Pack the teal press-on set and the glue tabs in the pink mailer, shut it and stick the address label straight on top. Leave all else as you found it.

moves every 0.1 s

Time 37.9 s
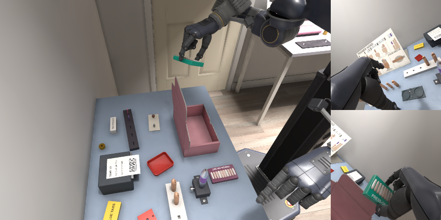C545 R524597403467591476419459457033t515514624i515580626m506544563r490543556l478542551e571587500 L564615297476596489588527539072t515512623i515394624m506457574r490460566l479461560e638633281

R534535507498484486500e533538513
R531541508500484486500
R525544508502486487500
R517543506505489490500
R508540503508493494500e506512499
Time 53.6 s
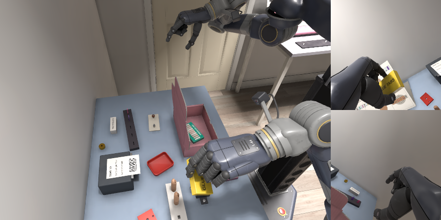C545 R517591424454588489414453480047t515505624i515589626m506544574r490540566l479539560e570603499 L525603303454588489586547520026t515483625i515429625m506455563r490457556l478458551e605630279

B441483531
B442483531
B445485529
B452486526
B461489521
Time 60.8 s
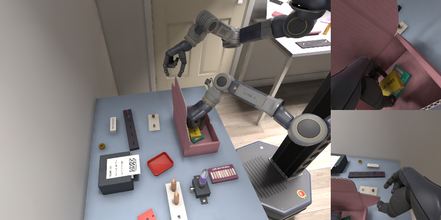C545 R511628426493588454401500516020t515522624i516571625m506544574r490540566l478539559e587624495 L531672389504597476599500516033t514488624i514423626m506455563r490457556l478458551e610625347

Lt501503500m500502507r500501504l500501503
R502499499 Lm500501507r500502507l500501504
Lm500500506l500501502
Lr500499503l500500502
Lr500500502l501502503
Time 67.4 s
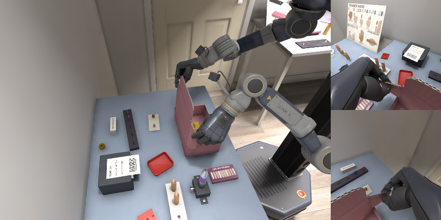C545 R517638420464586464434503575000t511542622i517552626m506544569r490540561l479540555e584632480 L527639354454586523540497592000t512460623i518449625m506456570r490460562l479460556e620634332

R515501490493514499500t508518493m500500497r500500497l500500498 L511501513507486502500m500500497r500500497l500500498
R516502486492511500500 L511502517508488502500t508483493i504523489m500500497r500500497l500500498
R515501483491509501500m500500497r500501497l500501498 L510502520509491504500
R513502482490506502500 L508502520509494505500i505523489m500500497r500499497l500499498
R512503482491504503500e505509492 L506503520508496506500
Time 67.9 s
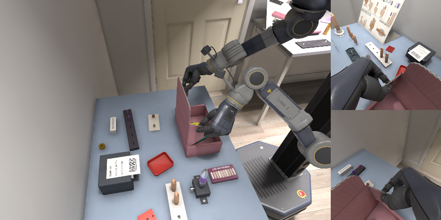C545 R523639414454579458449515585000t515541624i517553626m506544565r490541557l479541552e584637472 L531639362444579525522485596000t517462624i517449625m506456565r490459558l479460553e620637338

R511504483492502504500m500501498r499501499l500501499e506508495 L504504519506498506500t503481492m500500497l500499498
R507503488495500503500 L503503513504500504500m500499498r499499499
hold
Rr500502499l500500499
Lt499480492r500498499l500499500
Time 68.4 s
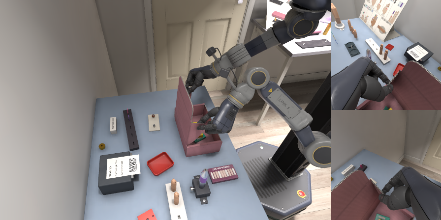C545 R525640411450575456451518586000t518539624i517553626m506545563r490543556l478542551e586639471 L532640365439575526519482596000t518463624i516448626m506455563r490458556l478459551e622640340

R502501495 L501502506501502500500
R508504496499497500500 L507505507501501501500t498481492
R515508496498496501500t501519492i504477490 L515508508501499502500t498481493i504523490
R517511498498495502500 L518511508501498504500
R516513500499495503500 L517513507501497505500
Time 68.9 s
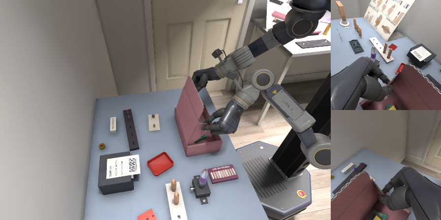C545 R530643412449572454449517584000t517538624i516553626m506545563r490543556l478542551e591643473 L538643365434571522515483597000t517464624i517449626m506455563r490457556l478458551e626644341

R515515501499494503500i504478490 L515516506501497505500t500481492i504521490e517514499
R514516502498494503500t502520492e528514513 L514517504501496506500t500481492
R513517502498495503500i504480491 L514519503502495506500
R511518502499495503500 L513520502502495505500i503518492
R510519502499494503500 L511520501502495505500
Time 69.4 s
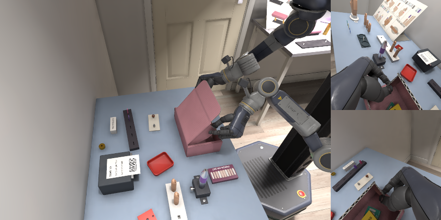C545 R536650414446567449442514580000t516537625i517551625m506545563r490543556l478542551e607651478 L545650366423562516506482598000t516464624i518451625m506455563r490457556l478458551e637651341

R509519502499495503500e533508510 L510521501501495505500
R508520501499496502500 L508522501501495505500
R506519500499496501500t502516494i502486494 L505522501501496504500
R504512499500497501500t501506498i501495498 L503515501
R502505498500498500500t500499500i500501500 L501507501t503480492
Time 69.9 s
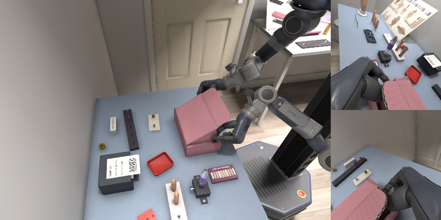C545 R539658415445564446438512577000t515535625i516552625m506545563r490543556l478542551e620653483 L548658366417555510500481598000t515464624i518451625m506455563r490457556l478458551e645655343

Rt500498500i500502500
Rt500498500i500503500
R501499500t500497500i499503500
Rt500492500i499512500m500498503r500498504l501499504
Rt500495500i499513499m500499507r500499503l500499503
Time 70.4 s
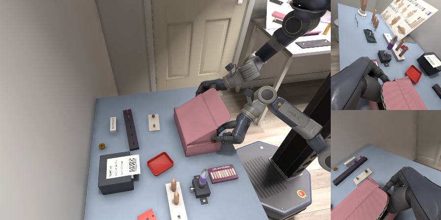C545 R539658415446564446437513577009t515529625i516562626m506543565r490542558l478541553e620653483 L548658366417555510500481598000t515464624i518451625m506455563r490457556l478458551e645655343

Ri499511499m500499507r500498506l501498505
Ri499503500m500500503r500499504l500499503
Ri500498501m500500502r500500504l500500503
Rm500500502r500500502l500500503
Ri500497500m500501503r500500502l501500502
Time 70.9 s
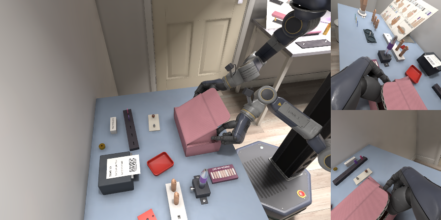C545 R539658415446564446437513577012t515528625i515566626m506543571r490541564l478539558e620653483 L548658366417555510500481598000t515464624i519451625m506455563r490457556l478458551e645655343

Rm500500502r500500502 Lt504480492i501516493
Rm500500502r500500502l501500501
Rm500500502r500499501
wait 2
R501500501
Lt505480492
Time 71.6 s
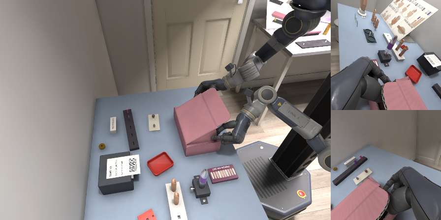C545 R539659415446564446437513577012t515528625i515566626m506543574r490540566l479539559e620653484 L548658366417555510500481598000t515464624i519452625m506455563r490457556l478458551e645655343

hold
hold
R510493503t500497500i500504500
R519486508
R522483513500499500500
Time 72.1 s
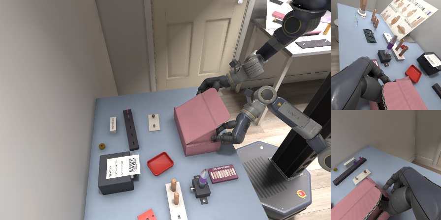C545 R543656417446564445437513577015t515526625i515568626m506543574r490540566l479539559e622653485 L548658366418556511500481598000t516465624i519452625m506455563r490457556l478458551e645655343

R518483516501498498500t500497500i500502500
R508477521502492494500t500490500i500510500e498489519
R498471522502486491500t500482500i500518500e487484522 Lt505478492i500514494
R489471515502483490500t500476500i500524500e473479519
R482475505502482489500t500481499i500518499e460474516
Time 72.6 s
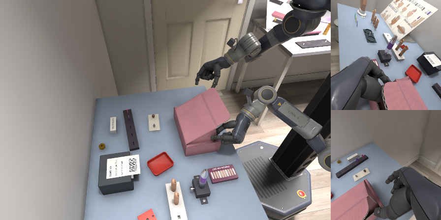C545 R545642427468572439424520562050t515503625i515592626m506543574r490540566l479539559e618645496 L548658366418556511500481598000t516464624i520452625m506455563r490457556l478458551e645655343

R475478495502482489500t500489499i500509499e452468512
R471481488501481489500e450465506
R468486481501481488500e452466498 L500501500501500500500
R467490476501481488500e454468489
R469496471500481488500e458472481
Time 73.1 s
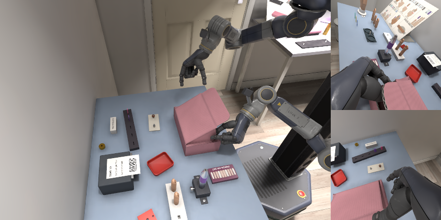C545 R529634418509577437413537533059t515496624i515597625m506543574r490540566l479539559e591627497 L547658366417555511500481598000t516464624i520452625m506455563r490457556l478458551e645655343

R471502467500482488500e461476475 Lt506478491
R473509465500482489500e465479469
R477515464500481489500
R483522463500481489500
R488527463501482489500
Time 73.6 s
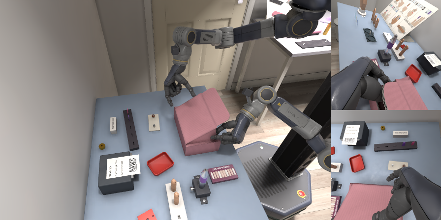C545 R517641398547570447417556501059t515496624i515597625m506543574r490540566l479539559e572616478 L547658366417555511500481598000t517464624i520452625m506455563r490457556l478458551e645655343

R495532466501483490500
R501533470500485491500
R506528479500490494500
R509521487501495497500
R510517493
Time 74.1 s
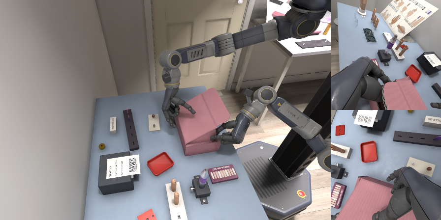C545 R519655386565563459427566486059t515496624i515597625m506543574r490540566l479539559e567614460 L547658366417555511500481598000t517464624i520452625m506455563r490457556l478458551e645655343

R511514495 Lt505483494i499512495
R507508497 Lt502494499i500504499
Lt500501500i501499500
Lt501501500i502498501
Lt500502499i500496501
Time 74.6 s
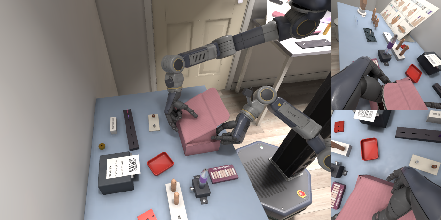C545 R521658385565564459426566486059t515496624i515597625m506543574r490540566l479539559e568617460 L547659366418556511500480598000t516468625i519451625m506455563r490457556l478458551e645656343

Lt500503499i500495501
Lt499511499i499478501m500501505r500502504l501502503
Lt499509500i497474500m500500506r500501503l500501503
Lt499503500i497486498m500500506r500502506l500501504
Lt500497500i498500499m500500505r500501504l500501502
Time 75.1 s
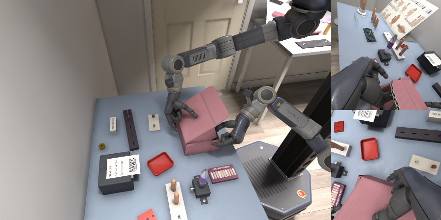C545 R521658385565564459426566486059t515496624i515597625m506543574r490540566l479539559e568617460 L547659366418556511500480598018t515476624i516430625m506455570r490459561l478459555e645656343

Lt500495500i499505500m500501505r500500504l500500502
Rt500501500 Lm500500502r500500502l501501504
Lm500500502r500500502l501501503
Lr500500502l501501503
Lr500500502
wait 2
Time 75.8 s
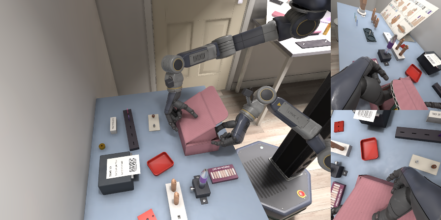C545 R521658385565564459426566486059t515496624i515597625m506543574r490540566l479539559e568617460 L547659366418556511500481598011t515472624i516434625m507456574r490459566l479461560e645655343

Rt499501501 L511492499
L521485498t500497500i500503500
L527481495499502499500t500496500i500504500
L527480491499506497500i500504500
L520481492498514494500t499496500i500505500
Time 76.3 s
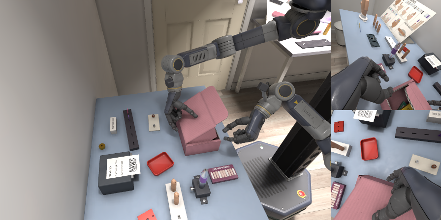C545 R521658385565564459426566486059t515497625i515597625m506543574r490540566l479539559e568617460 L559650364421559516506481598006t516468624i516438625m507456574r490459566l479461560e652658343

L513484495497522492500i500505500e512502491
L509485498496525491500t500496500i501505500
Rt499500499 L509486501495526491500t501500500i500501500
L508487505494526492500t501494498i501506498m500500499r500500499l500500499
R502500500 L506488508493526493500t500498500i500501500m500501500r500501500l500500499
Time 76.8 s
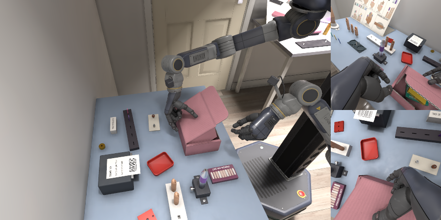C545 R521658385565564459426566486059t515496624i515597625m506543574r490540566l479539559e568617460 L564643365446572543548486586000t516462623i516446625m507456574r490459566l479461559e654657338

L505489510491525494500t500495499i501505499r500500499
L504490512490525495500t501490497i502510496m500500497r500500497l500499498
L504491516489525495500t499501501i499498501m500500501r500500501l500500501e477486483
L503493519487524495500m500500501
L502494522485523495500i499496501r500500502
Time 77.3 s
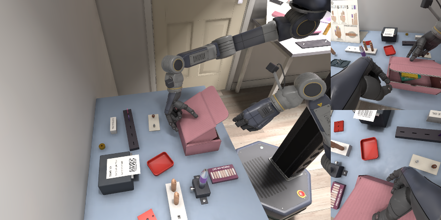C545 R521658385565564459426566486060t515496624i515597625m506543574r490540566l479539559e568617460 L567639374475587544582495557000t515462624i516444626m507457574r490460566l479461560e643651330

L502494525485521496500t500501500
L501495525485518496500
Rt500502501 L501496524484516496500
L501497526482516496500
L500497529480515496500
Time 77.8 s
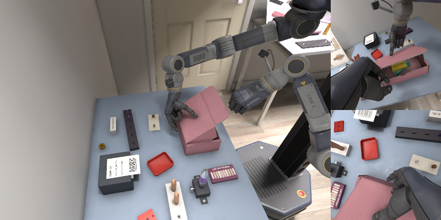C545 R521658385565564459426566486059t515496625i515597625m506543574r490540566l479539559e568617460 L567638387494598518596501527000t515462624i516444625m507457574r490460566l479461560e625640331

L500498527481512495500
L501498522485509496500e475476515
L501498512492505498500
Rt499501500 L502499503
L502500499500500500500
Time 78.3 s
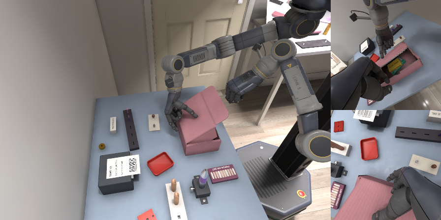C545 R521658385565564459426566486059t515496625i515597625m506543574r490540566l479539559e568617460 L567637394500600500599500516000t515462624i516444625m507457574r490460566l479461560e614630337

hold
L499499500
R502499501500501499500 L493499499
R503499502500502498500t499501500 L487500498
R504499503500501497500 L487504497
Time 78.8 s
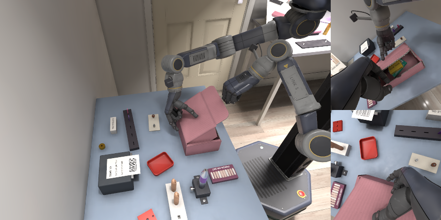C545 R522658386566562458428568487058t515497625i515597625m506543574r490540566l479539559e569617461 L563638394500600500599500516000t515462624i516444625m507457574r490460566l479461560e614629337

R504498502500501497500 L491509498
R503498501 L498513499
R503499500501500499500 L503517499
R503500500 L504519499500499500500i499496501
R503500499500500498500t500499500 L502520499
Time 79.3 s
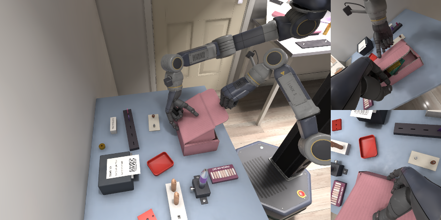C545 R522657387567561457429570488061t514497625i516602624m506543574r490540566l479539559e568617460 L563645394499600500599501517000t515463624i517448624m507457574r490460566l479461560e617633336

Ri499495502 L499521499i499493502
R504502500501499499500i498492502 L497521497i498491502m499499501e508507495
R506503500501499500500i497488503 L494521497i498490503
Ri496485504 L490520495i498488503
R507504500501499500500i496481505e501501504 L489520495i498486503
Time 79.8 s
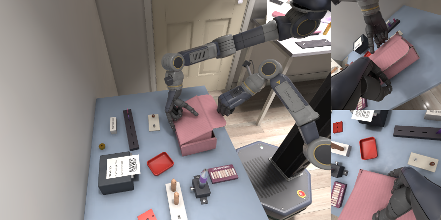C545 R522657386565562457427568488066t515496625i518611622m506543574r490540566l479539559e569617461 L562655394499600500599501516000t515463624i517450624m506456574r490460566l479461560e621637335

R509505500501499500500i496476505 L489519495500499500500i498485503
R509504500501499501500i496476504 L488516496499499504500i498486503m500500501
R508503499501498502500t500509501i499486503m500500499 L488512496499499509500
R507501499501498504500i500493502m500500498r500500498l500500499 L488511496498499513500
R507501500502498506500i501495501m500500497l500500498 L489511497498500515500i500502500m501499502
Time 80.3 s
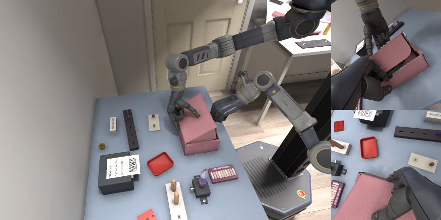C545 R523658387562567459423563487059t517497625i515598626m506543573r490540565l479539559e570619464 L555663392484599497597516517000t515463624i515439626m506458573r490460566l479461560e626641334

R507503499503497509500m500500497r500500497l500500498 L491511497498500513500i500503499
R508505498504496512500i500493502r500501498l500500498 L493510497499500509500i500501500m500498502
R510506498504495516500m500500498r500501498 L499507498499500505500e506503496
R510506498504495517500m500500498r500501498l500501498 L505505498m499497502e504502497
R508506499503497511500t497505500i500491501 L504501499i499494501
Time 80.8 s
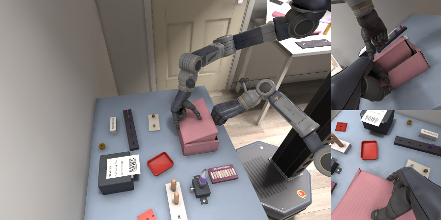C545 R525660387546582467411544485057t519499625i515599626m506544569r490541561l478540556e572621469 L554668392473596495595527516000t515463624i516444626m506457573r490460566l479461560e631645332

Rt496505501
R505504499 Li500499500m500497503
hold
R505503499501499502500 L500496498t500505500i499495500
R504505498502499506500t496503500i500495501m500500501r500500501l501499501 L507493499t500513500i499485500
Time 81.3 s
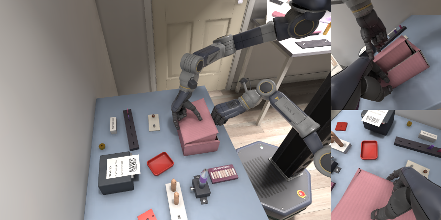C545 R525660387545584469411543485057t519499625i515598625m506544569r490541561l478540555e572621470 L555668392473596495595527516002t515465624i516440625m507456574r490460566l479461560e632645332

R502506498503499510500t496498500i500498501m500500504r500500502l501499503 L515490500i499484499m499497503
R503506498503499512500t496496499i500501500m500500505l500499504 L519489502i499491500
R503505499502499513500i500502500r500500502e504504508 L521491503i500499500m500501500
R504505500501499513500t496498499r500500502 L520492503i500502500m500502498
R504505501500500513500r500500502 L517493503i500502500m500502498
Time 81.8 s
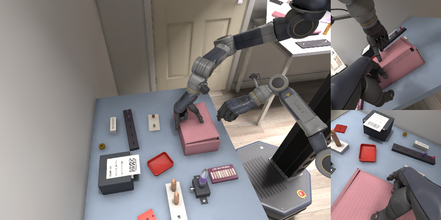C545 R525663386527592472404524485063t517493624i515600626m506543574r490541564l478539559e574623473 L565663394473596495595528516018t515475624i515430625m506455575r490460566l479461560e634647332

R504505500499500512500t496500500 L510496502
R503505500499500511500r500499501 Li500501500
R503504500499499508500t496501501r500499501
Rt496501500
Rt495502500 L501499500
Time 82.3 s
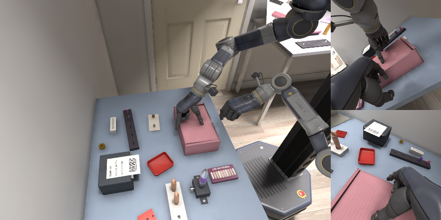C545 R526664386515594471402511484063t517493624i515599626m506543574r490540566l478539559e578627476 L566662394473596495595528516017t515476624i515431625m506456575r490460566l479461560e635648333

hold
R501501500t494498499i500503499 L503498500
R502492500 L509493502500500502500e499498499
R502481500t494497499 L516487505499500504500
R501474500t500498500 L520484507498500504500
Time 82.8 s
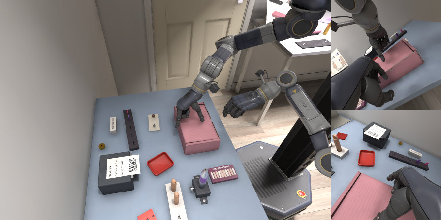C545 R526659386515594471402511484067t511490623i515600625m506543574r490540566l478539559e577626476 L571658395469595494594531516017t515476624i515431625m506456575r490460566l479461560e635647333

R502473500500500502500t503500500e492487501 L521484508499500504500
R502475500499500504500t504501500 L520485507499500504500
R501477500498500505500 L517487505499500503500
R501479500498500505500 L510492503
R502482500498500504500t501500501
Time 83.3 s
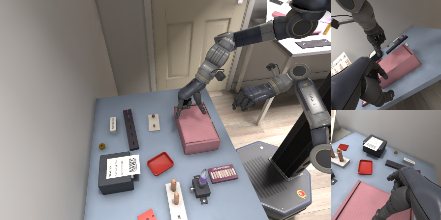C545 R526647387508595468401503484066t515491623i515600625m506543574r490540566l478539559e575621478 L578652398465593493592536515017t515476624i515431625m506456575r490460566l479461560e633648336

R502489500
R501496500500500501500
hold
hold
B501500500
B508497504
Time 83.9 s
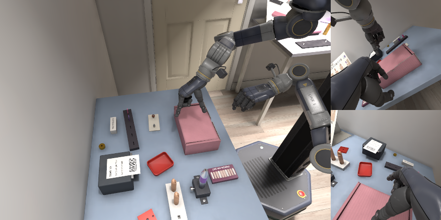C545 R526645387507594468401502484066t515491624i515600625m506543574r490540566l478539559e575621478 L578652398465593493592536515017t515476624i515431625m506456575r490460566l479461560e633648336

B521492512
R498501499 B532488518
B535488519
B530490516
B518494510
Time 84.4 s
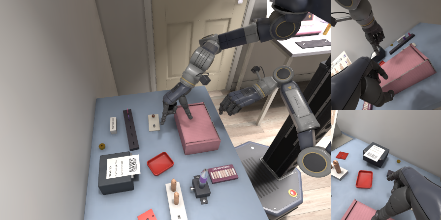C545 R510646377509594469402502479066t515491624i515600625m506543574r490540566l478539559e555621471 L561653392466594491591535521017t515476624i515431625m506456575r490460566l479461560e622648333

hold
hold
hold
hold
hold
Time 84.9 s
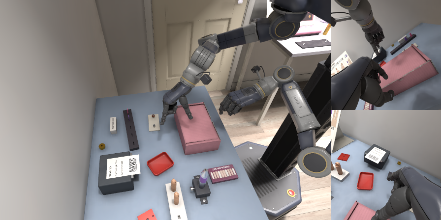C545 R511644377508594468402501478066t515491624i515600625m506543574r490540566l478539559e554621471 L563652392465593491591536521017t515476624i515431625m506456575r490460566l479461560e621648333

hold
hold
hold
hold
hold
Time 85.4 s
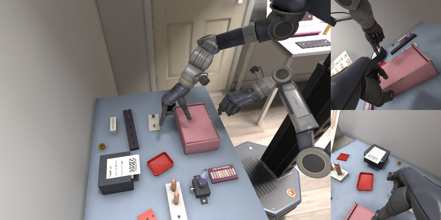C545 R510645377509594468402502478066t515491624i515600625m506543574r490540566l478539559e553621471 L562652392465593491591536521017t515476624i515431625m506456575r490460566l479461560e621648333

R501489508501499504500 L488498493500500501500
R502478517502498509500 L474496486500500502500
R502474520503498510500 L463494480500500504500
R502475519503498510500 L457494476500500505500e497490483
R502476519503498510500 L453494473500500506500e495488482
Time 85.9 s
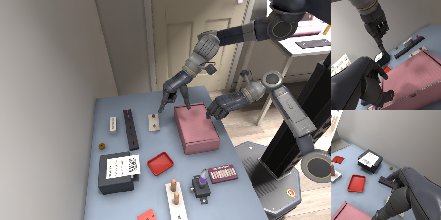C545 R510635385496596472404489475066t515491624i515600625m506543574r490540566l478539559e554618477 L546650384461592490589540521017t515476624i515431625m506456575r490460566l479461560e620645328

R502477518502498509500 L452495472499500507500e496490485
R502477518502498509500 L459497476498500508500e497492489
R502477518503498509500 L466499479498500507500e497493491
R502477518503499509500 L470500481498500507500e498495493
R502477518503499509500e505489516 L470502480498499508500e498495495
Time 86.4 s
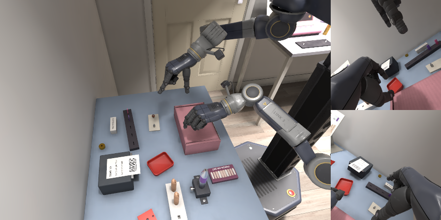C545 R510622395480595476408473471066t515491624i515600625m506543574r490540566l478539559e557613486 L524649371450586487584551520017t515476624i515431625m506456575r490460566l479461560e618640322

R502476519502498510500e508490518 L465506477497499509500
R502476519502498510500 L459509472495500510500
R502477519503498509500 L457513470494500511500
R502477518503498509500 L458516469494500511500
R502477517502498509500 L460519470494500511500e490494505
